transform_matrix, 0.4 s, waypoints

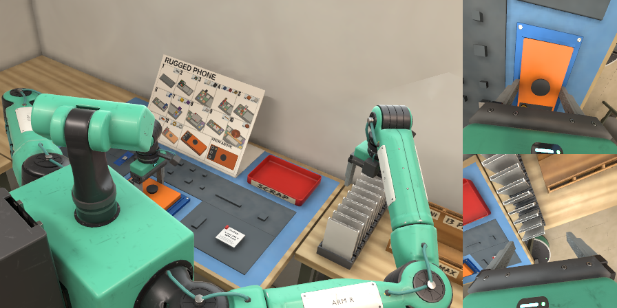R 648 -246 237, 0 0 -100, 0 -100 0, 110. L 402 323 30, 0 0 -100, -98 -19 0, 82. Base. Camera -246 -593 996, 59 54 -60, 70 -72 5
right matrix: 1.000 0.000 -0.002 0.648 0.000 -1.000 -0.001 -0.246 -0.002 0.001 -1.000 0.237; gripper: 0.110
left matrix: 0.188 -0.982 -0.005 0.402 -0.982 -0.188 0.002 0.323 -0.003 0.005 -1.000 0.030; gripper: 0.082
base: 0.000 0.000 0.000

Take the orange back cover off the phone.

left matrix: 0.204 -0.979 0.000 0.400 -0.979 -0.204 0.004 0.323 -0.004 -0.001 -1.000 0.033; gripper: 0.073
